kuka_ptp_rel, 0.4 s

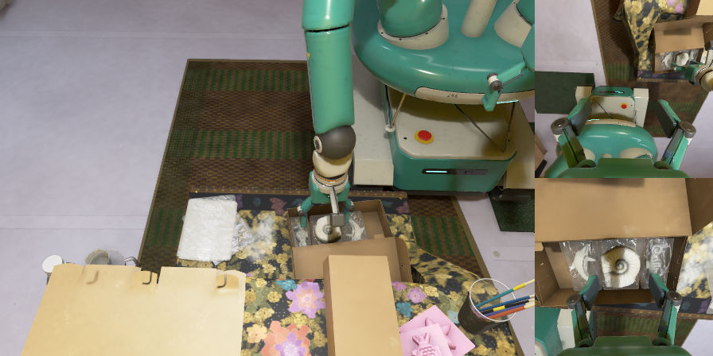R joints 25 52 102 -53 21 15, 477 -348 38, 7 0 -100, 15 -99 1, 78. L joints -38 44 78 -16 72 45, 470 -70 363, 0 0 -100, 0 -100 0, 96. Torso joints 79. Camera 996 -440 834, -62 -3 -78, -4 100 -1

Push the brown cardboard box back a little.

R: PTP_REL {A1 0.21, A2 -0.24, A3 0.93, A4 3.44, A5 5.12, A6 0.80}
